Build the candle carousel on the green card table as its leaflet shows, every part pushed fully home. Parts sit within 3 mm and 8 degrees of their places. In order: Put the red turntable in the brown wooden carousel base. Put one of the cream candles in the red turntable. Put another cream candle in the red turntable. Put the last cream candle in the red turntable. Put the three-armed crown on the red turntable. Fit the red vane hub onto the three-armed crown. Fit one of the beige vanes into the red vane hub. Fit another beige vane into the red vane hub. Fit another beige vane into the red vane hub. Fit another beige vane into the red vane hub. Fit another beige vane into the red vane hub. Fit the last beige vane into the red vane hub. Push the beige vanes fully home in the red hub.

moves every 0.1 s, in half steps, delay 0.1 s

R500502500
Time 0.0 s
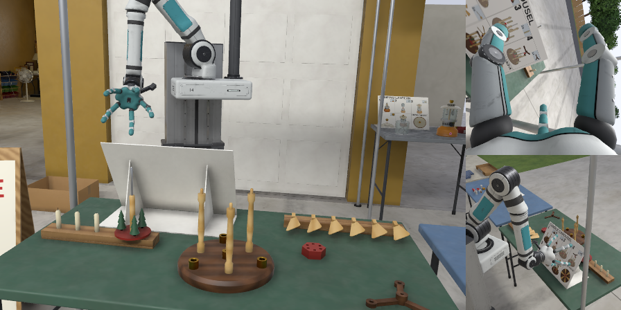C512 R405543627510534407403483483158t500410647i585472647m553573647r447573647l415472647e413421692

R509498497501496498500
R524492489502490497500
R549484477508478496500
R578474465513466494500
R600468465519458493500
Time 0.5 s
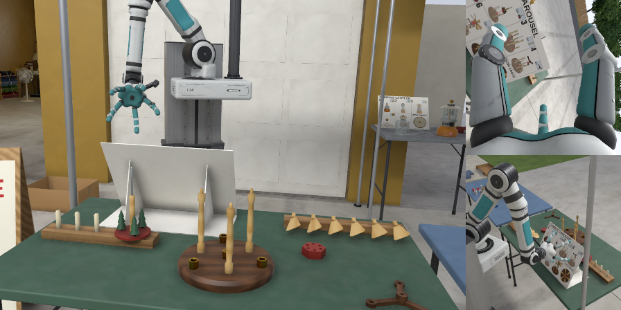C512 R413540623522538410405487471158t500410647i585472647m553573647r447573647l414472647e417419691

R610464471525454495500
R609464480526456500500
R603468489526458508500
R591470495526462512500
R578470498525470516500
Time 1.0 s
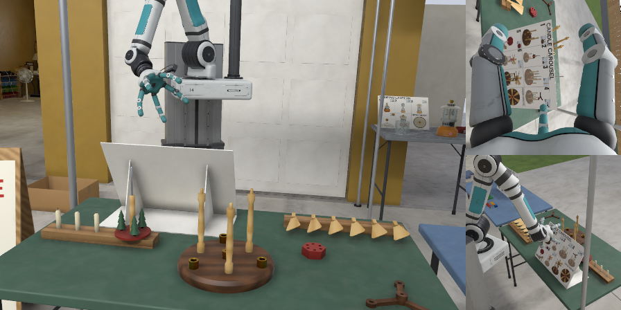C512 R442532618552557437424497435158t500410647i586472647m553573647r447573647l414472647e441408693

R558474500518478516500
R539480499511484512500
R522488500507490507500
hold
R502500501
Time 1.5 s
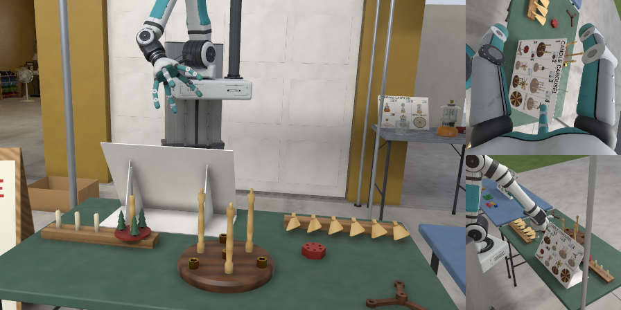C512 R454526618554570453435498424158t500410647i586472647m553573647r447573647l414472647e454404702

hold
hold
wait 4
B502501499
B507505496
B514510492
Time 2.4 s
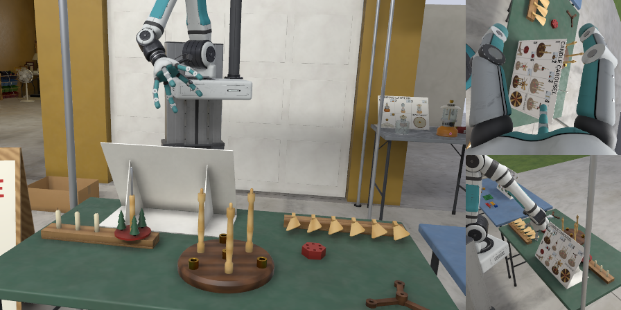C512 R454526618554570453435499424158t500410647i586472647m553573647r447573647l414472647e455404702

B521515487
B528520483
B533524480
B539528477
B544531474
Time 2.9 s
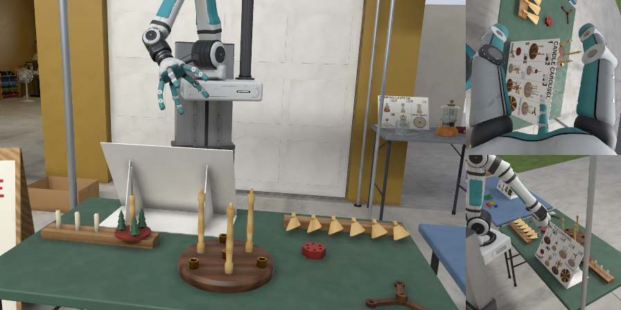C512 R461526607551570450431499428158t500410647i586472647m553573647r447573647l414472647e465404692

B548533472
B551535470
B553537468
B555538467
B555539467
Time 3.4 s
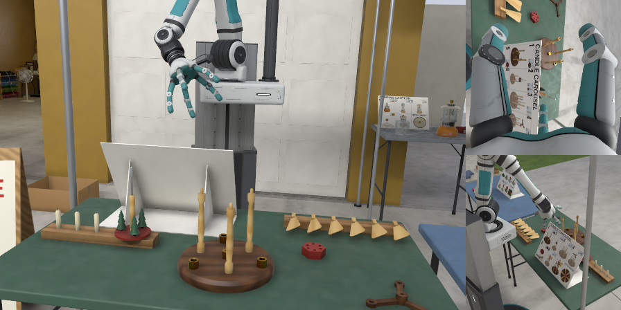C512 R473526582544570444422499437158t500410647i586472647m553573647r447573647l414472647e489404664

B555538468
B554537468
B551536469
B548534471
B544531474
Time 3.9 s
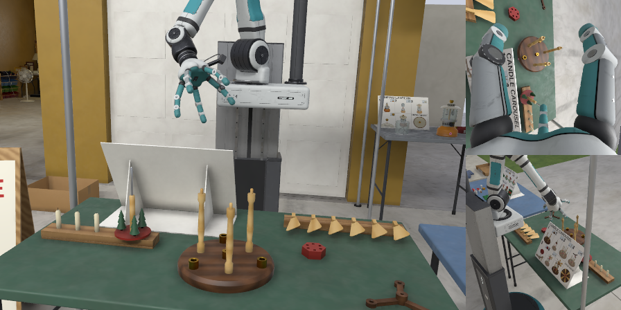C512 R480526559538570440416499446158t500410647i586472647m553573647r447573647l414472647e503404642

B539528477
B534524480
B528520483
B521515487
B515510491
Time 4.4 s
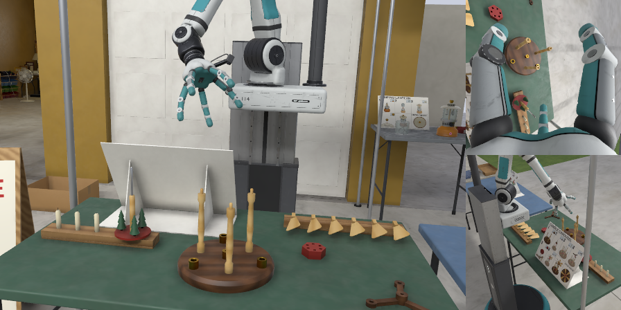C512 R484526541533570437412499453158t500410647i586472647m553573647r447573647l414472647e515404619

B508506495
hold
hold
hold
hold
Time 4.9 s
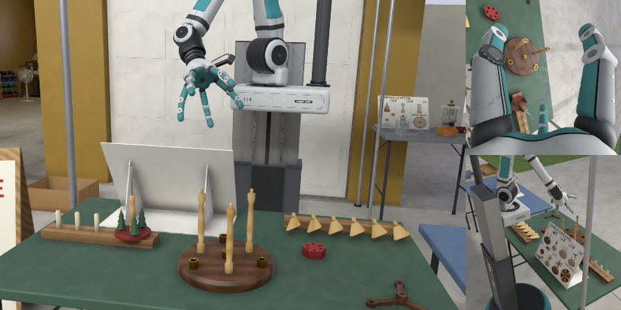C512 R484526540532570436411499454158t500410647i586472647m553573647r447573647l414472647e516404617

hold
R488502500502500501500t500503500i497501500m498497500r502497500l503501500
R477502499503500502500t500507500i493502500m496494500r504494500l507502500
R469502499508502505500t500510500i491503500m495492500r505492500l509503500
R466504497514504512500t500510500i491503500m494492500r506492500l509503500
R466506497521506516500t500509500i491503500m494492500r506492500l509503500
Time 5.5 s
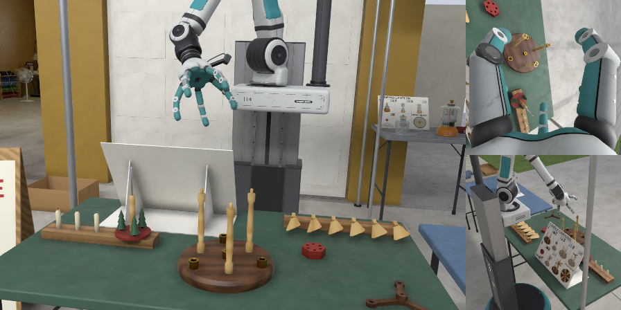C512 R480526539530573439411498454149t500417647i578474647m549567647r451567647l422474647e515404616

R468508498524506518500t500506500i490503500m494492500r506492500l510503500
R468508498525508521500t500505500i490503500m494492500r506492500l510503500
R466508497525508521500t500505500i490503500m494491500r506491500l510503500
R469512496523508520500t500507500i490504500m493491500r507491500l510504500
R469514496520510520500t500508500i490504500m493491500r507491500l510504500
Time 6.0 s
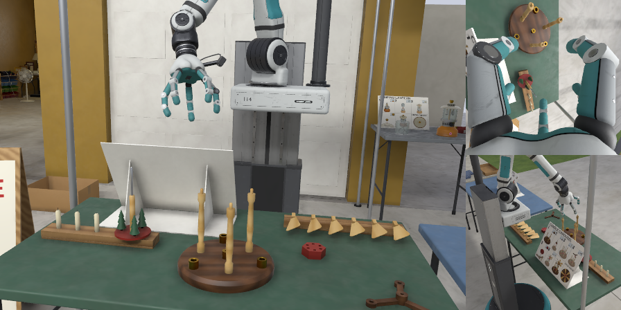C512 R470529539513588455409492459120t500429647i564479647m539554647r461554647l436479647e517404616

R469514496518510519500t500508500i489504500m493491500r507491500l511504500
R468514498516508520500t500508500i489503500m494491500r506491500l511503500
R469516499516508520500t500508500i489503500m494491500r507491500l511503500
R471516497514510519500t500508500i489503500m493491500r507491500l511503500
R471518497509508515500t500509500i489504500m493491500r507491500l511504500
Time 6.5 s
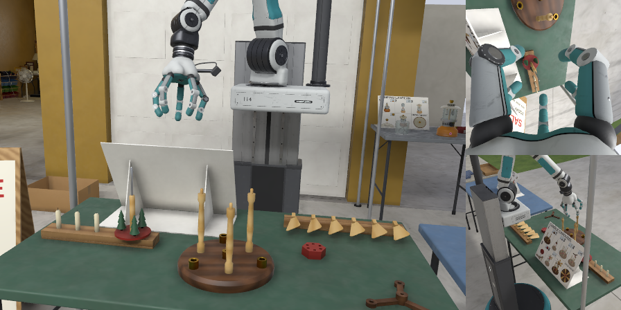C512 R460533539491595471408481465086t500443647i546485647m529539647r472539647l454485647e515405611

R472520499506508513500t500510500i489504500m493490500r507490500l511504500
R471520500505508510500t500511500i489504500m493490500r507490500l511504500
R469520499503506507500t500511500i494502500m496495500r503495500l506502500
R469522499501504503500t500511499i494502499m496495499r503495499l506502499
R471522500500504500500t500511499
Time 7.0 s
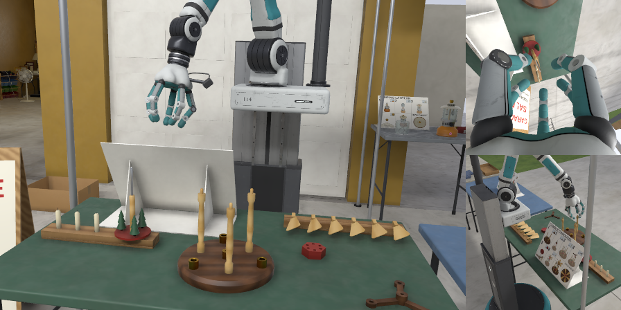C512 R452538538481595477408474469057t500458647i532490647m520527647r480527647l468490647e512406607

R471522500499506494500t500506500
R469522499498506492500t500505500r501499500
R471524500501504491500t500501499i497501499m498497499r502497499l503501499
R471522500501502491500t500506498i490503497m494492497r506492497l510503497
R472524499502504489500t500501500i499500500m500499500r501500500l501500500
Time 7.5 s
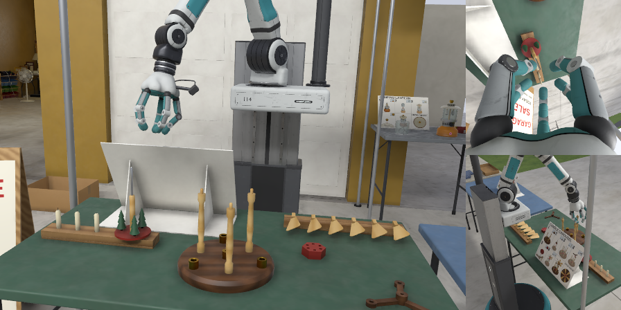C512 R444544538485596478406479473044t500469646i528491646m517524646r482524646l472491646e504410601

R474526500505504489500t500504499i496501498m498497498r503497498l504501498
R474526500507504490500t500499501i505498502m503504502r497504502l495498502
R474526500508506491500
R477528499510506492500m503504502
R477528499512504493500
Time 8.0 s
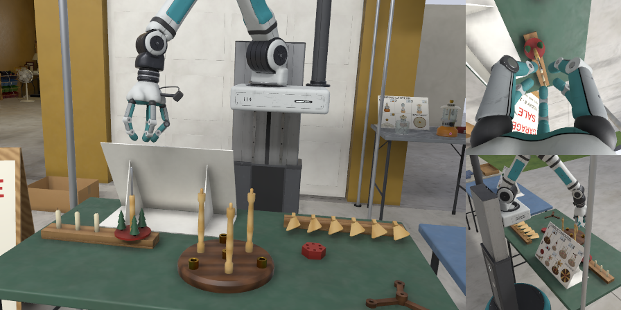C512 R437551537494599484403491477041t500471646i527491646m517523646r483523646l473491646e492417594

R479530498513504494500
R481532500515504495500
R484532499513504494500
R487532498512504496500
R491534499508502498500
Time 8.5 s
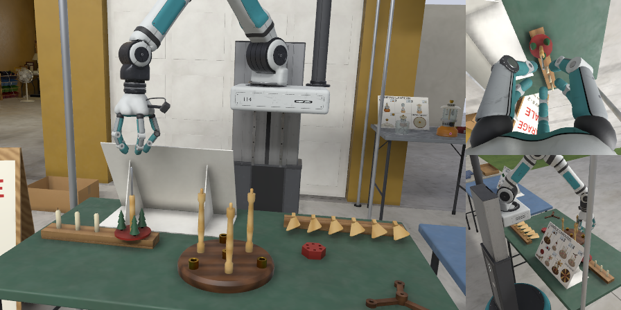C512 R431559537500600497402499480043t500470646i528491647m518524647r483524647l472491647e484425586

R496532499
R499520502502500501500
R499508502
R502502501500500500500
hold
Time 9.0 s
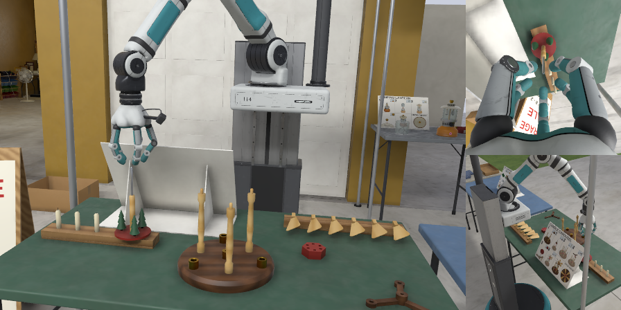C512 R430565537500600500402500481043t500470646i528491647m518524647r483524647l472491647e482428584

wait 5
R501502503
hold
hold
hold
R499516502
R499534502
R499560502
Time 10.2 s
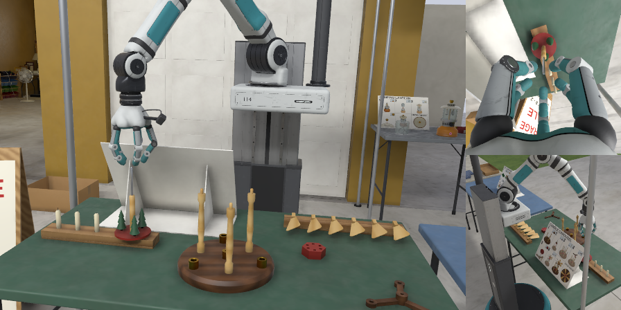C512 R430567537500600500402500481043t500470646i528491647m518524647r483524647l472491647e480430583

R497582501
R499592502
R501584503
R502564501
R502544501
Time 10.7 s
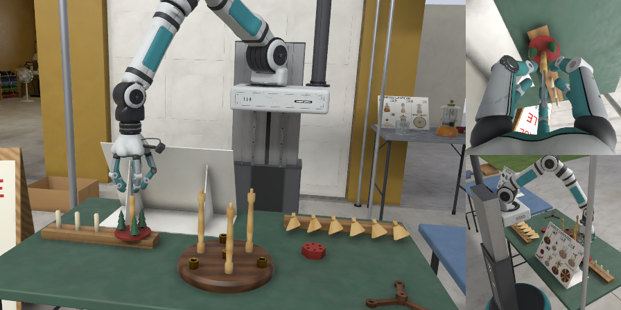C512 R430588537501600500402501481043t500470646i528491647m518524647r483524647l472491647e473444576

R502522501
hold
hold
Rt500501500i498501500m499498500r501498500l502501500
Rt500504500i495502500m497496500r503496500l505502500
Rm497496500r503496500
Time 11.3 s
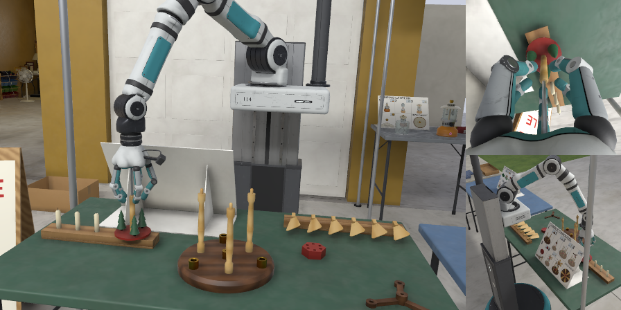C512 R430592537500600500402500481043t500471646i528491647m518524647r483524647l472491647e472445575

Rt500504501i495502500m497496500r503496500l505502500
Rt500504501i495502500m497496500r503495500l505502500
Rt500505500i495502500m497496500r503495500l505502500
Rt500506500i495502500m496495500r504495500l506502500
Rt500506500i494502500m496495500r504495500l506502500
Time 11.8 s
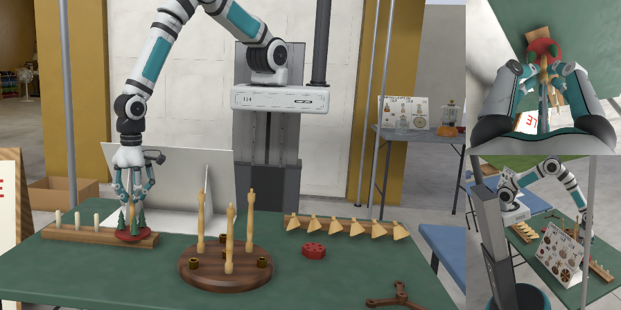C512 R430592537500600500402500481026t500478647i520494647m513517647r488516647l480494647e472445575

Rt500506500i494502500m496495500r504495500l506502500
Rt500506499i494502499m496495499r504495499l506502499
Rt500506499i494502499m496495499r504495499l506502499
Rt500501499i498500499m499498499r501498499l502500499
Rt500510494i484505490m491487490r510486490l515505490
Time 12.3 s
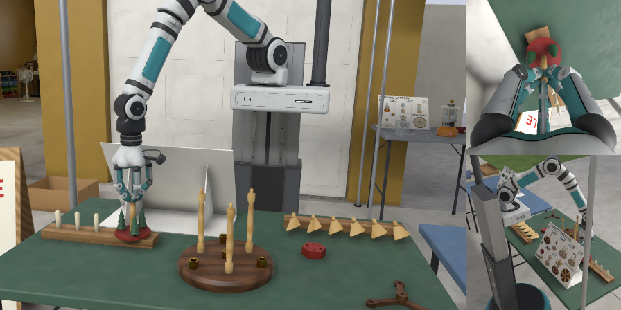C512 R430592537500600500402500481013t500485647i514496647m509512647r492511648l486496647e472445575

Rt500520486i471509478m483476478r518476477l528509478
Rt500527480i464512468m478470469r523469467l536512468
Rt500526481m479471470r522470469l535511469
Ri465511469l534511470
hold
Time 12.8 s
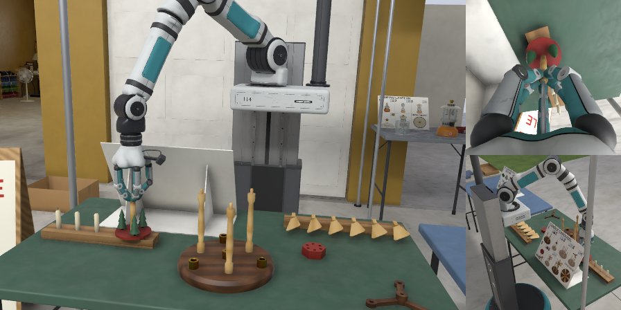C512 R430593537500600500402500481009t500487645i513497646m507510646r493510646l488496646e472445575

hold
R500486500
R500468500
R503446499
R508430498
R524410489500498500500
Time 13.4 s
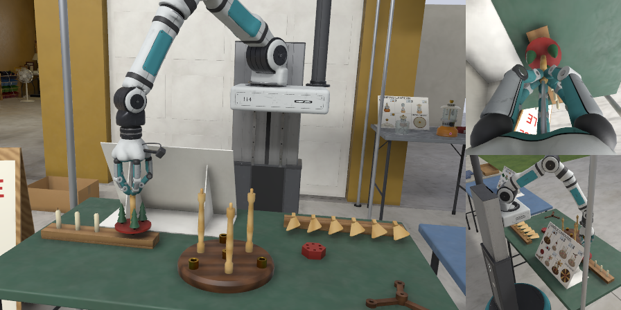C512 R430586537500600500402500481009t500487645i513497646m507510646r493510646l488496646e474441577

R544398481500494500500
R562398471501492498500
R572406466501492498500
R583416461501492498500
R591424457500494500500
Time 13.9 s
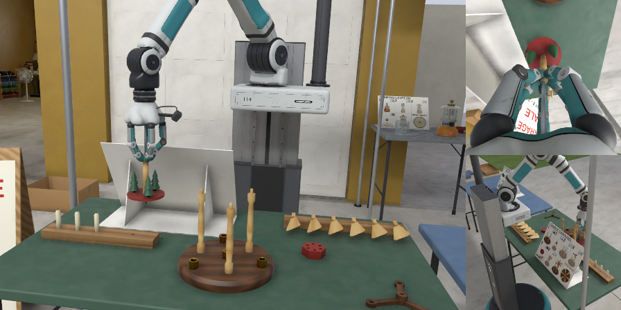C512 R443560531500600500403500475009t500487645i513497646m507510646r493510646l488496646e490423583

R594430454500494500500
R597436454501492498500
R600442453501492498500
R602446450501492498500
R606456448499492497500
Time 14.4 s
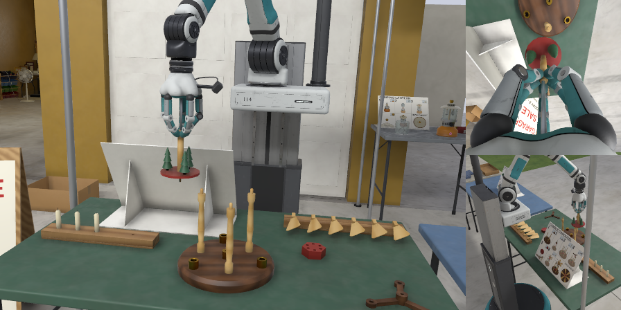C512 R472539517499600500405499468009t500487645i512497646m507510646r493510646l488496646e510413588

R606472448499492497500
R598506452500494500500
R581538460500494500500
R550552475
R520550492
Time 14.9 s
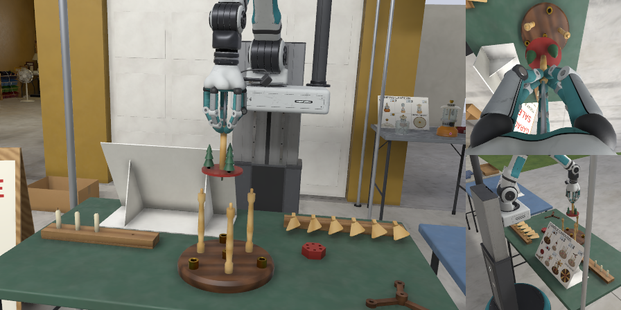C512 R496538505499600501407499463009t500487645i512497646m507510646r493510646l488496646e517414583

R504532501
R499512502t500525482i464510469m480471471
hold
hold
hold
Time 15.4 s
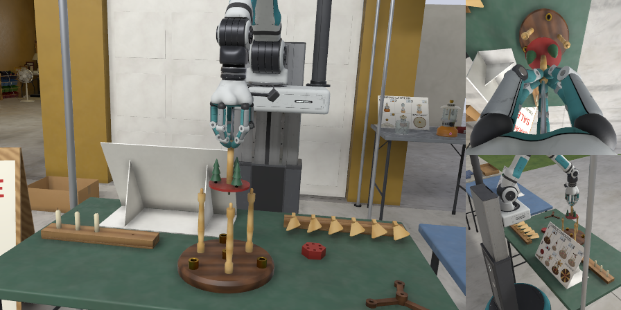C512 R498545504500600501407500462009t500487645i512496646m507510646r493510646l488496646e517417579

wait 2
R497510501
R498524499
R497548498499500497500
R498568499
R499582502
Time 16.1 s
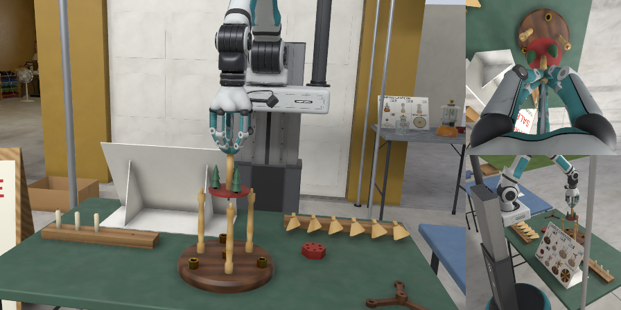C512 R498550503500600500407501462009t500487646i512496646m507510646r493510646l488496646e516419576

R501588503
R499590502
R499584502
R499564502
R501544503
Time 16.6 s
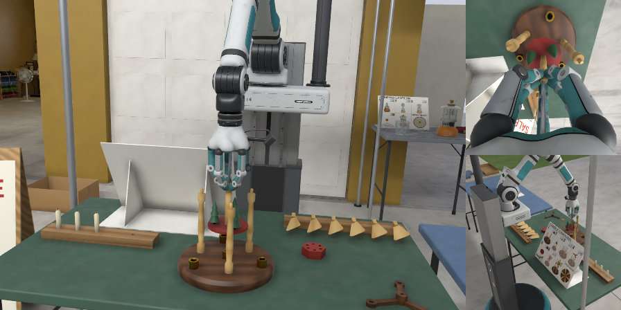C512 R498576503501600501407501462009t500487646i512496646m507510646r493510646l488496646e512432561

R501524503
hold
hold
hold
hold
hold
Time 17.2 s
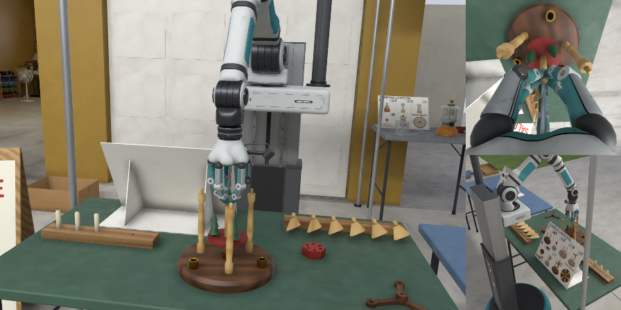C512 R498580503501600500407501462009t500487646i512496646m507510646r493510646l488496646e512434560

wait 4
R501504503499498502500
R501510503
R501512503
R499510502
R496508502
R496508502
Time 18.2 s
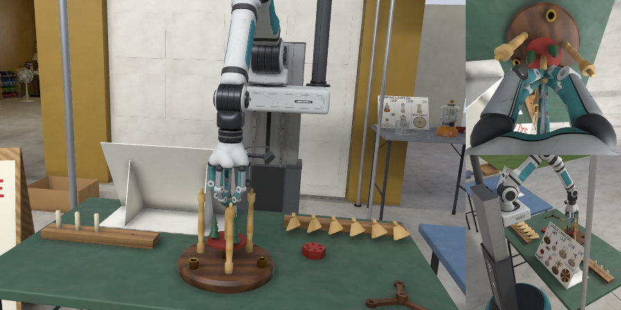C512 R498582503500600500408500461009t500487646i512496646m507510646r493510646l488496646e512435559

R499512502i464509468m480472472r521470469l534510471
R502516501
R502518501
R501518503
R499514502
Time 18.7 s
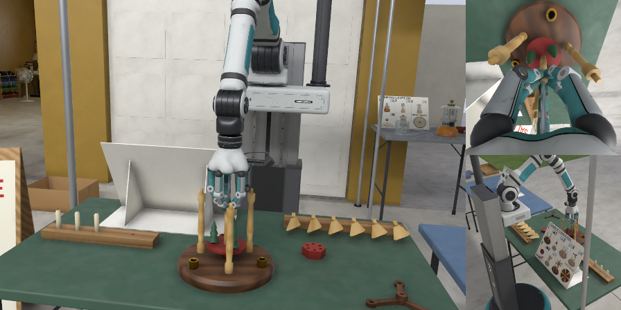C512 R498586503500600500408500461009t500487646i512496646m507510646r493509646l488496646e511438557

R499510502
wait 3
Rt500514492i479505486m489484488r512483487l519506487
Rt500499500i499500500m500499500r500499500l501500500
Ri501500500m500501500r500501500l499500500
hold
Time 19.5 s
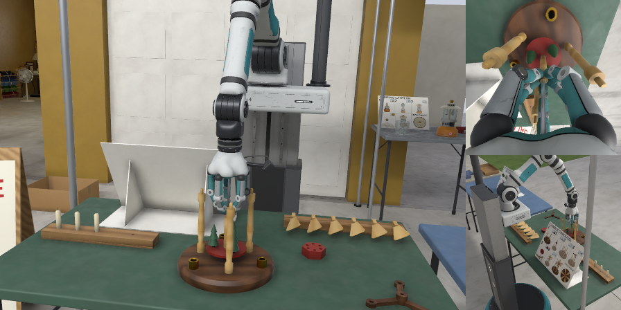C512 R498587503500600500408500461010t500486646i513496646m508510646r492510647l487496646e511439556

Rt500500499i500500499m500500499r500500499l500500499
Rt500499499i500500499m500500499r500500499l500500499
Rt500495499i504498499m503504499r497504499l496498499
Rt500491500i508497500m506507500r494508500l491497500
Rt500493501
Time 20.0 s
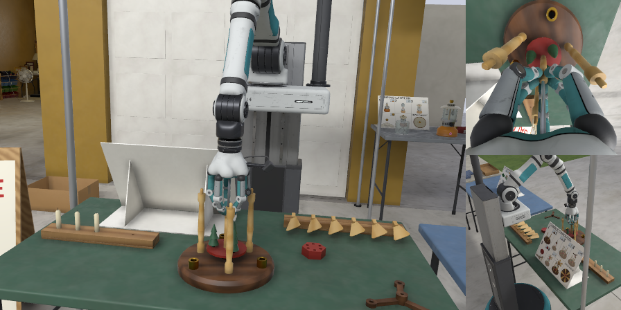C512 R498588503500600500408500461016t500483645i516495646m509513645r491512646l485495646e511439556

Rt500497501i504499501m503504501r497504501l495499501
hold
hold
R500486500
R500468500
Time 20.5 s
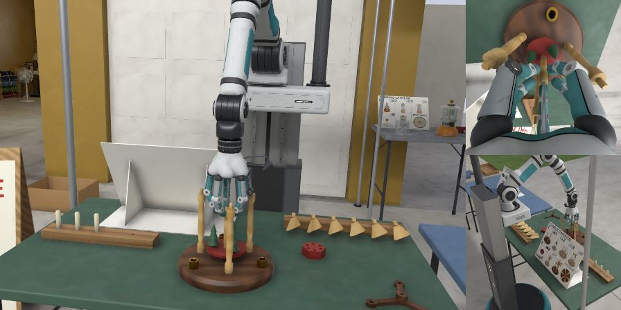C512 R498587503500600500408500461031t500477646i522493647m514519646r486519647l478493646e511438557

R499450502
R499434502
R501408503
R494392506499500502500i501499500r500501500l500499500
R462410518491502503500
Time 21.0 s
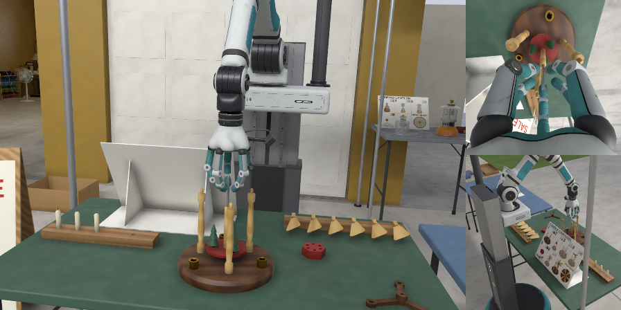C512 R498568503500600499408500461031t500477646i522493647m514519646r486519647l478493646e513429565

R426442533478506507500
R401482545469510511500
R391514550466514516500
R386532550477516513500
R386538547489518510500
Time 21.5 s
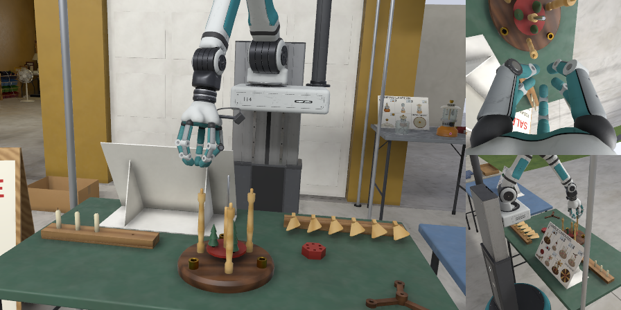C512 R474560513490597477406483471031t500477646i523492647m514519646r486519647l478492646e508417581

R387544545498518506500
R388546546501518506500
R387548545501518503500
R388550546501518503500
R389554545502516504500
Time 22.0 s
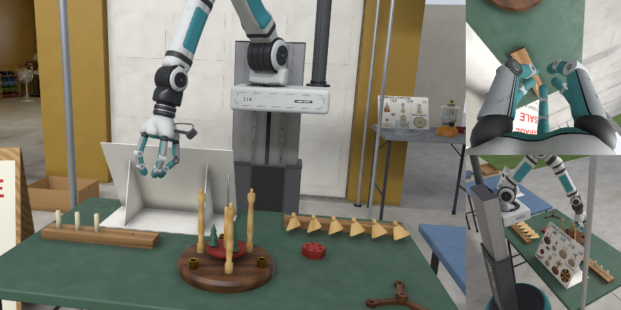C512 R443572525482596477403479488031t500477646i523492647m514519646r486519647l478492646e491424580

R392556544503516502500
R392558544509518494500
R393560542515516484500
R404564537521514475500
R417566532523512472500
